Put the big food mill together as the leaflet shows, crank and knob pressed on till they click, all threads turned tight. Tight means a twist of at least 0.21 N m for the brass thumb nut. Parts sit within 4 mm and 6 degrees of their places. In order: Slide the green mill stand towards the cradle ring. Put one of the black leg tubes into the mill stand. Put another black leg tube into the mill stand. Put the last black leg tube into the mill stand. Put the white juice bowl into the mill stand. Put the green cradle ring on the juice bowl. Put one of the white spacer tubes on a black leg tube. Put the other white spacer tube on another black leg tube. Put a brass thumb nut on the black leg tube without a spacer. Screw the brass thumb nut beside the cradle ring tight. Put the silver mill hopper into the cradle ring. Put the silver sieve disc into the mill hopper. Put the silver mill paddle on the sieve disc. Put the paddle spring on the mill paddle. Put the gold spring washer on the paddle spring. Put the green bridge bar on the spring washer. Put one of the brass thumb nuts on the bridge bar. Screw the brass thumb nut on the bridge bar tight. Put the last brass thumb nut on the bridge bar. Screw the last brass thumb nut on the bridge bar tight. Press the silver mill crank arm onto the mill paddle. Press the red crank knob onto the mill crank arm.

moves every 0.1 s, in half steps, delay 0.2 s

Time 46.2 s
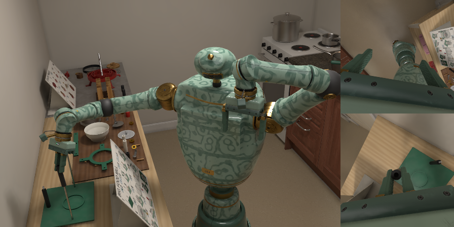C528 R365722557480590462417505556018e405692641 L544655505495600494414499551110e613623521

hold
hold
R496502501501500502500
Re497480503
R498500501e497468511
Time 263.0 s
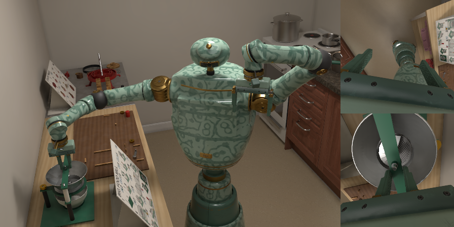C528 R360741591498600502402499480042e395687654 L557655541496600494406499534110e623622570

R499496502
R499478510500496500500
R497460524500492500500
R496452549498486499500
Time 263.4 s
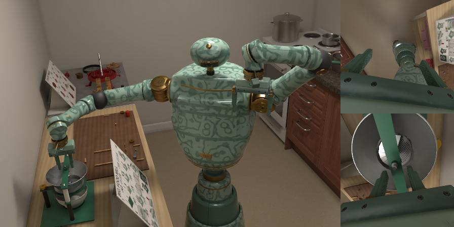C528 R360741591498600503402499480044e395687654 L557655541496600494406499534110e623622570

R495456572498478499500
R491470600501468498500
R489486620501462498500
R486510629501460498500
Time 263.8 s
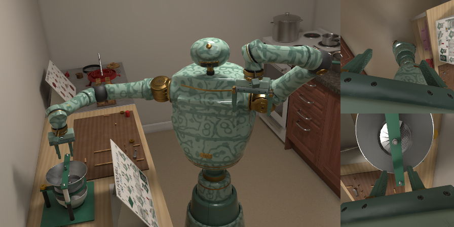C528 R359732603498600501405499467044e395682663 L557655541496600494406499534110e623622570

R486532628498460499500
R490556610498466499500
R492574588501474498500
R493588558501482498500
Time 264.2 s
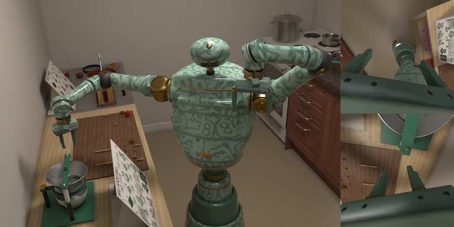C528 R356734627498600501417499444044e401673684 L557655541496600494406499534110e623622570

R495590536500490500500e499512502
R499580516500496500500e494520492
R501564504
R500538500
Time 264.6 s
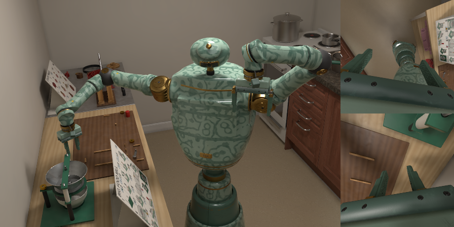C528 R355751641499600501426500433044e403672689 L557655541496600494406499534110e623622570

hold
hold
hold
B499499496
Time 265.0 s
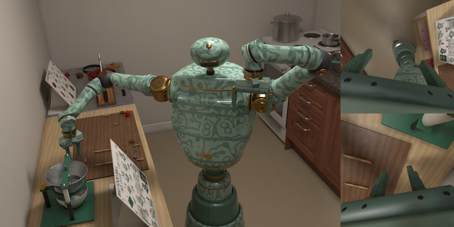C528 R355761641499600501426500432044e402674687 L557655541496600494406499534110e623622570

B496496484
B492492468
B488489453
B485486441
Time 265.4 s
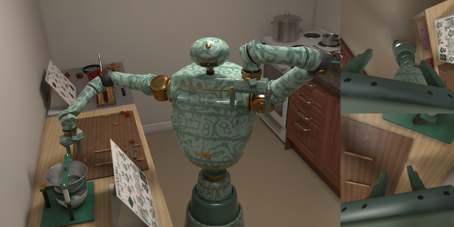C528 R355760648499600501424500435044e402674690 L554655541496600494407499537110e621622569

B483484433
B482484430
B482485432
B484486439
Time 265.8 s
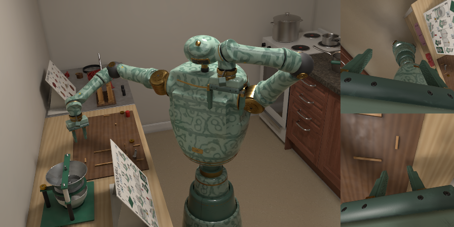C528 R355760688499600501414500449044e409674719 L532655548495600495415499553110e605622564

B488488451
B492492465
B496496482
B498497490
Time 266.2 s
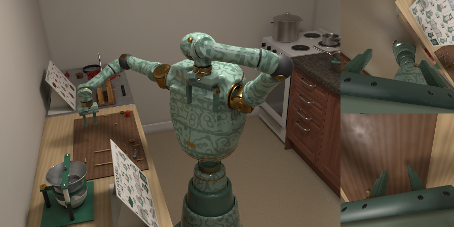C528 R361760723499600501407500463044e421674749 L515655557495600495424499565110e586622561

B498494482
B495489465
B493484450
B491480439
